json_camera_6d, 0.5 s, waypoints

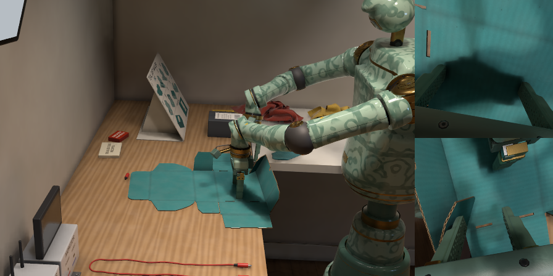R 141 67 2000, -13 98 12, -99 -12 -11, 50. L 101 167 1898, -4 93 37, -6 -37 93, 100. Base. Camera 874, 4 -93 -37
{"right": {"position": [0.141, 0.067, 2.000], "rotation": [0.094, 0.132, -0.987, -0.987, -0.118, -0.110], "gripper": 0.050}, "left": {"position": [0.101, 0.167, 1.898], "rotation": [-0.997, -0.016, -0.071, -0.059, -0.374, 0.925], "gripper": 0.100}, "base": [0.000, 0.000, 0.000]}

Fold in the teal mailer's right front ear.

{"right": {"position": [0.152, 0.057, 1.985], "rotation": [0.093, 0.131, -0.987, -0.988, -0.112, -0.108], "gripper": 0.050}, "left": {"position": [0.102, 0.178, 1.901], "rotation": [-0.997, -0.012, -0.070, -0.061, -0.358, 0.932], "gripper": 0.101}, "base": [0.000, 0.000, 0.000]}
